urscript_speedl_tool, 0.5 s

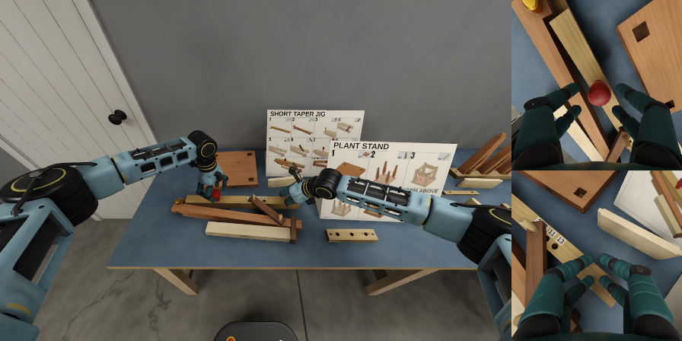R 123 556 418, -37 82 44, 77 0 64, 5, tips 19 -11 131, 19 10 131, -19 11 131, -19 -12 131. L -156 527 410, 0 100 0, 50 0 87, 49, tips 18 34 131, 19 -31 131, -19 -31 131, -19 31 131. Base. Head 0 45. Camera 618, 0 71 71, 100 0 0

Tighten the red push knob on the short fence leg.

speedl(in_tool([0.000, 0.000, 0.000, 0.00, 0.00, 0.00]), a=5) # right
rq_move(243) # right
set_thumb([0.000, 0.000, 0.000]) # right
set_index([0.000, 0.000, 0.000]) # right
set_middle([0.000, 0.000, 0.000]) # right
set_ring([0.000, 0.002, -0.001]) # right
speedl(in_tool([-0.120, -0.055, -0.029, -0.50, 0.05, -0.29]), a=5) # left
rq_move(131) # left
set_thumb([0.000, -0.007, 0.002]) # left
set_index([0.000, 0.000, 0.000]) # left
set_middle([0.000, 0.000, 0.000]) # left
set_ring([0.000, 0.000, 0.000]) # left
set_base([0.000, 0.000, 0.000])
set_head([0.00, 0.00])
